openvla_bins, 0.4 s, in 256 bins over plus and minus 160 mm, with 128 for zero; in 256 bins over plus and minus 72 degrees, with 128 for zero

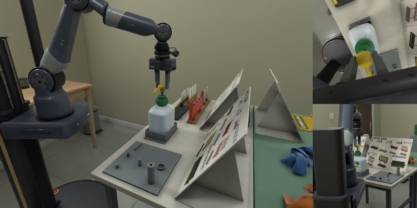R 27 -83 789, 1 93 36, 86 18 -48, 36. Camera 450, 0 -93 -35

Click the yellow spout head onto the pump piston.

128 122 126 128 128 127 117
